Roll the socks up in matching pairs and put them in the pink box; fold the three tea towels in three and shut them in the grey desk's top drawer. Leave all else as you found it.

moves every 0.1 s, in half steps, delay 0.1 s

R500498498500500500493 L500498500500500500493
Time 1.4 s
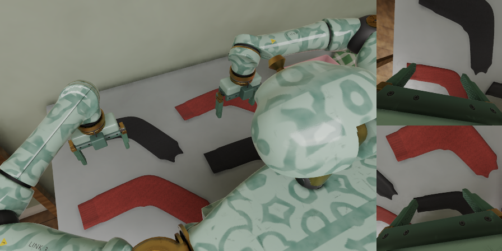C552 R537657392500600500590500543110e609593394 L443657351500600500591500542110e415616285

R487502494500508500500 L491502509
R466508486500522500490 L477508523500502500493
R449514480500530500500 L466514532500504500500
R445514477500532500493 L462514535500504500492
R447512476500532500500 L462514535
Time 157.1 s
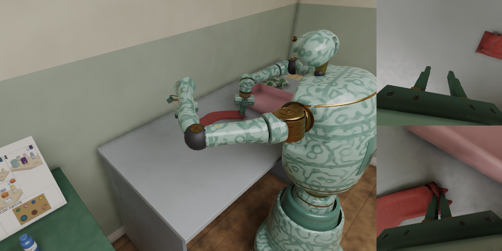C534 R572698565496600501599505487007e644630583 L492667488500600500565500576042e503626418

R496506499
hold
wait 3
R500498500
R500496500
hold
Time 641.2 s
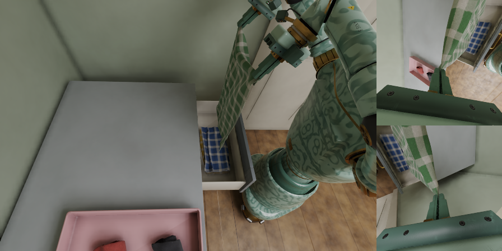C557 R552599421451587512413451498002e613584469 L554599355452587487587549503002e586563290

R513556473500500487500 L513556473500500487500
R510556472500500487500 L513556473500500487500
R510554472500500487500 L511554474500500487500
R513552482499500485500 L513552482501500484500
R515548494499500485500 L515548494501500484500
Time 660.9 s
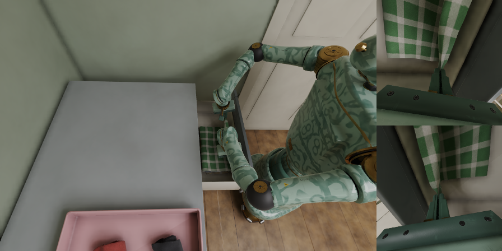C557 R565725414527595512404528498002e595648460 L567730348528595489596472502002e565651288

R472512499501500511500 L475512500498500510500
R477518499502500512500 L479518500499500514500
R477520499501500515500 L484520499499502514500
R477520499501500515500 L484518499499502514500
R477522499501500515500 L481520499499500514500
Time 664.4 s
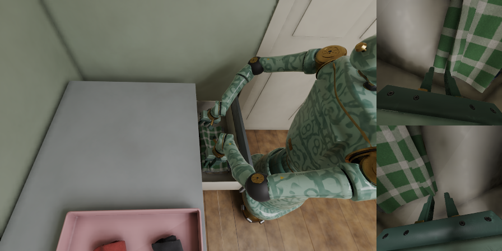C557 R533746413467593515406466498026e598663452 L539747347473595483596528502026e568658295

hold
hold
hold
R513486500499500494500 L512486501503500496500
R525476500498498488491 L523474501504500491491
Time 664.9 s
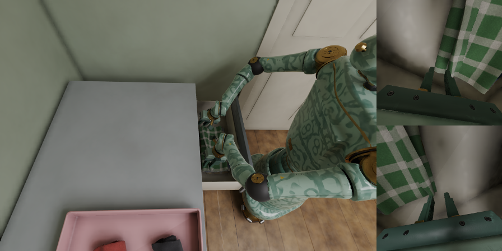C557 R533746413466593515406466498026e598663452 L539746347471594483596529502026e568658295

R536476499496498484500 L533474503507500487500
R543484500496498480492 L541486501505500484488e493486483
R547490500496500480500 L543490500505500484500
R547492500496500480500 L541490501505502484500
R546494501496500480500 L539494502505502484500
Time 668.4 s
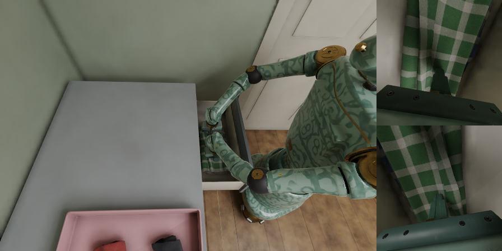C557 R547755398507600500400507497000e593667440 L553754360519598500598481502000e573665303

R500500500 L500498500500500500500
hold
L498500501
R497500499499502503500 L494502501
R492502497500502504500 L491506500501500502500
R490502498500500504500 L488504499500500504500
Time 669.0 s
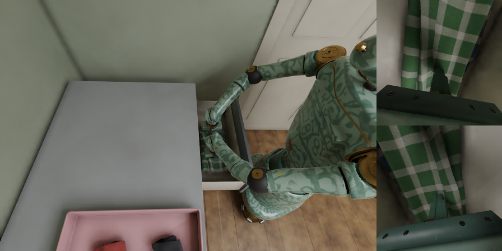C557 R547755398506600500400506498000e593667439 L552754360519598500598481502000e573666304

R488502499500500504500 L486500499500500504500
R488500499498500505500 L486498499498500505500
R488498499499500507500 L487498500499500507500
R488498499499500507500 L487498500499500507500
R487496500499500507500 L486498499501500506500
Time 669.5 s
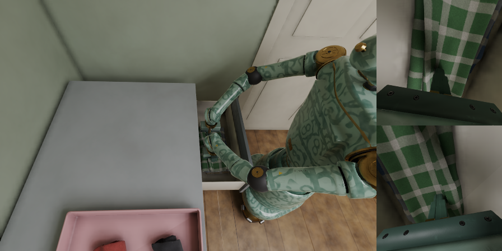C557 R544755398502600500400502498000e593667439 L549755360515599500599485502000e573666305

R486496499499500507500 L486498499500500509500
R487496500500500509500 L484496499500500509500
R487496500500500509500 L484496499500500509500
R488498499500500509500 L487496500499500507500
R491498500 L493498499500500504500
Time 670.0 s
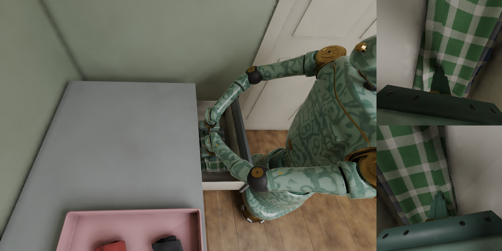C557 R540755398495600500400495498000e593667439 L545754359508600500600492502000e572665304

hold
hold
L500498500
R502498499
R506486499 L504486500500500504500
R513470502501500502500 L511470499500500509500
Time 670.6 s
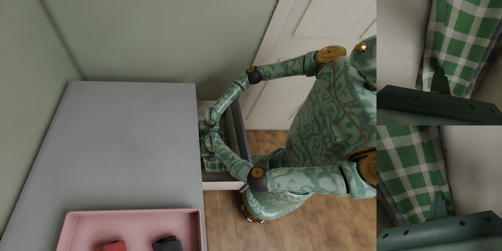C557 R539754398493600500400493498000e593667439 L544754359506600500600494502000e572665304

R523448510e502470546 L518448491500500509500e476464458
R534432521501500497500 L525434480498500505500
R537422528499500494500 L526424473
R539422531500500491500 L527422470500500500500
R534422530500500491500 L524422472500500500500
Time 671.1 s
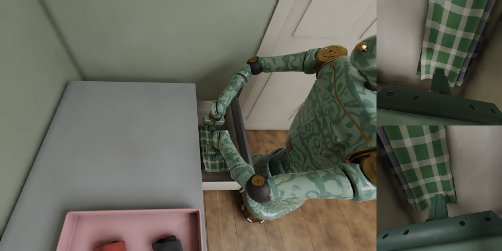C557 R545741402493600500400493498000e595660451 L549741356500600500600500502000e567656293

R526424527501500493500 L518426475
R519426524501500493500 L515428476
R518428522501500493500 L513428477
R513446516 L509446482
R506474508 L504474491
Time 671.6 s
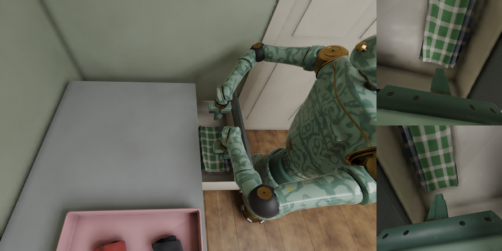C557 R552720409499600500400499498000e598647464 L553720349499600500600501502000e563642280

R501494502499500498500
hold
L501500502
R492526484 L495528516
R480564463499500503500 L486566537499500503500
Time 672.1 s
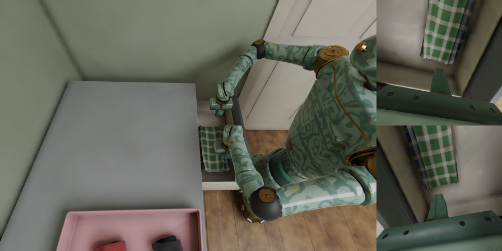C557 R552719410500600500400500498000e597648463 L553719349500600500600500502000e563643281

R475592448 L479592550500500504500
R473596444500500504500 L479596554501500506500
R474586459499500507500 L482584539501500506500
R479572482500500509500 L486570516500500509500
R482562496500500509500 L486562503500500509500
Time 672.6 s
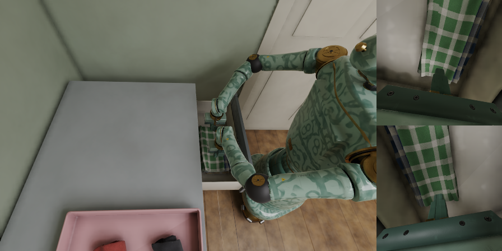C557 R545741399497600500400497498000e594661448 L549741359497600499600503503000e568658296

R481558499500500509500 L488560499500500509500
R486548499499500507500 L491548500501500506500
R493532499 L495532498
R496520502 L497520499
R500518500 L497518499
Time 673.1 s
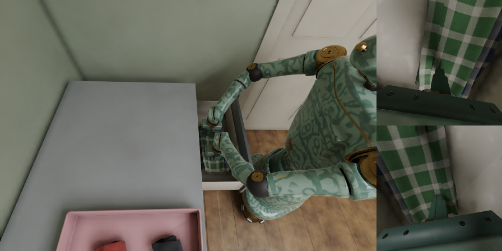C557 R542753398492600500400492498000e595667442 L546753360492600500600508503000e571664300

R500514500 L497514499
hold
hold
hold
R500502500 L502500499
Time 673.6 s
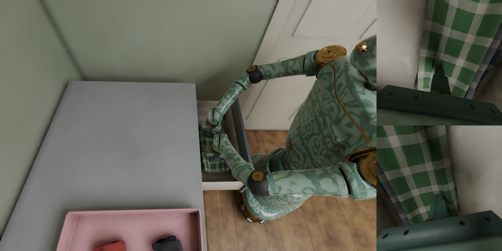C557 R542755398492600500400492498000e595667441 L546755359492600500600508503000e572665301

R500506500 L502504499
R500508500 L500508500
hold
R502504499 L501502502
hold
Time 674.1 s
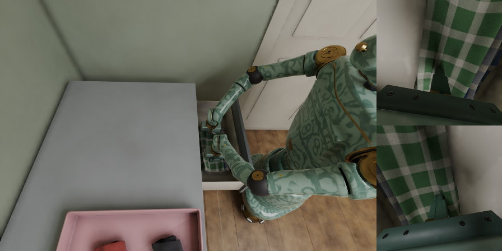C557 R542757398492600500400492498000e595668441 L546757359492600500600508503000e573666301

R502504499
hold
R500502500500500500510 L500500500500500500510
R497500499500500500508 L497500499500500500508
R495500498 L496500500500500500512
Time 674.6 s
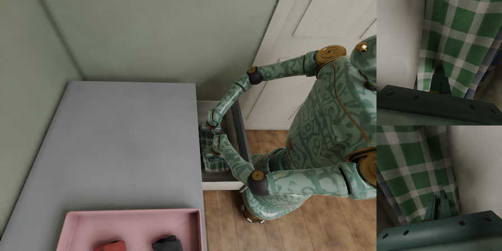C557 R541757398492600500400492498006e595669440 L545757360492600500600508503006e573666301

R493496499500500500505 L493498499
R494494501500500500510 L493498499500500500506
R494496501 L493498499
R494498501501500502505 L494498501501500502507
R496500500 L493500499
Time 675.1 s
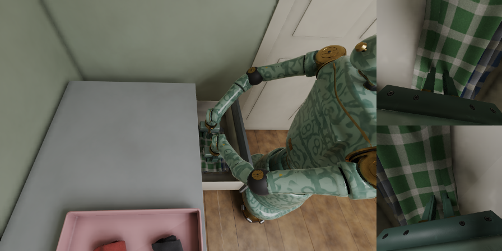C557 R540757398492600500400492498021e594668439 L544757360492600500600508502025e573666302

R496500500500500500505 L493500499500500500506
R496502500 L493500499
R493502499500500500505 L493500499500500500506
R493504499 L493500499
R493502499500500500505 L493502499500500500506
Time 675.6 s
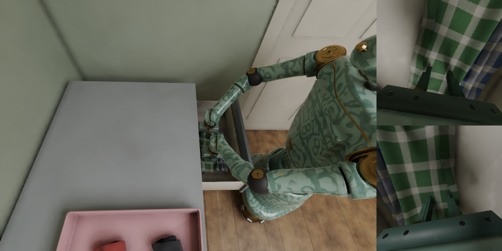C557 R538757398492600500400492498031e594668438 L542757359492600500600508502037e573666303

R494502501 L493502499
R496502500500500500506 L494502501500500500506
R496502500 L493500499
R496502500500500500505 L493500499498500501507
R494502501 L493500499
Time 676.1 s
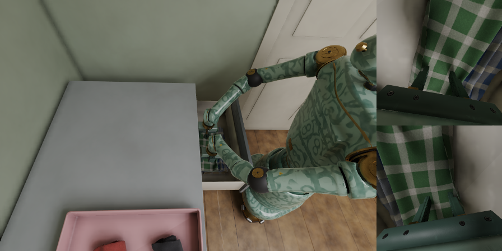C557 R537758398492600500400492498046e593668436 L540757359492600500600508503056e573666304

R494502501501500502506 L494500501500500500506
R494500501 L493500499
R496502500500500500497 L493500499
L496500500
hold
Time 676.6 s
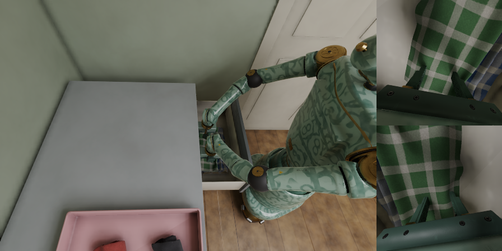C557 R535758398493600500400493498050e593668434 L538757359492600500600508503062e573666305

hold
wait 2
R501488502 L500486500
R501472502 L500472500
R507458501 L506458499
R519450501501500502490 L518450500500500500484
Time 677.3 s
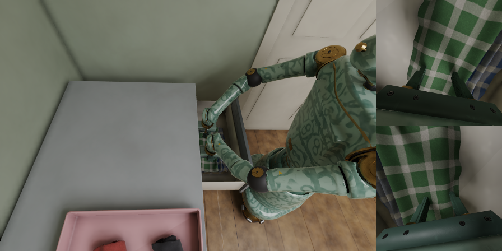C557 R535754398492600500400492498049e593666438 L538754359492600500600508503062e571663302

R532444513500500500500 L528444490
R541440521499500498480 L537442480501500497472
R548440527500500496500 L541442474500500496500
R548438527 L538438473500500496500
R533426528501500493500 L529426473499500494500e481452456
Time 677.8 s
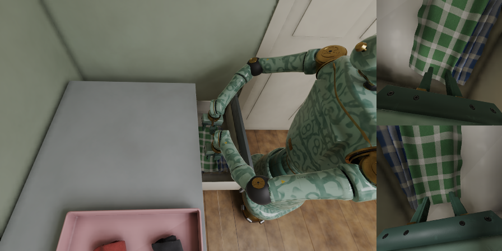C557 R545739403493600500400493498029e597659454 L546739355493600500600507502030e567656289

R517412527500500491500 L516412474500500491500e479442459
R506404528500500491500 L508406473500500491500
R507410526500500491500 L507410474500500491500
R504440516 L505440484
hold
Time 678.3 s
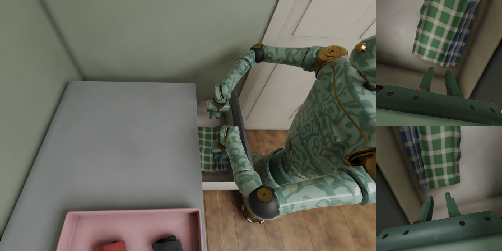C557 R548719409498600500400498498029e597649462 L550719349498600501600502503030e563644280

hold
R500498500 L500500500
R501490502500500500510 L503492501
R501458506501500502500 L506464503
R500424513500500504519 L511434508499500503500
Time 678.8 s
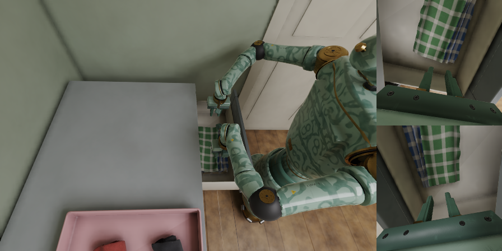C557 R548715410499600500400499498040e597646464 L550715349499600500600501503030e562640279

R499404516500500504500 L512416510499500507500
R502402517500500504510 L513414511
R501402515500500504500 L512416510500500504500
R499408516500500504500 L510420511500500504500
R501440511 L507448505
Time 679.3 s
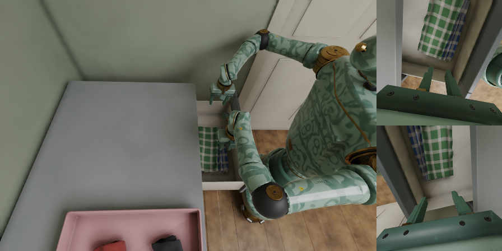C557 R548694414494600500400494497060e599635469 L553696351495600500600505503030e560629280

L504480503498500501500
R500498500
hold
L506498503500500500490
L535496520499502503500
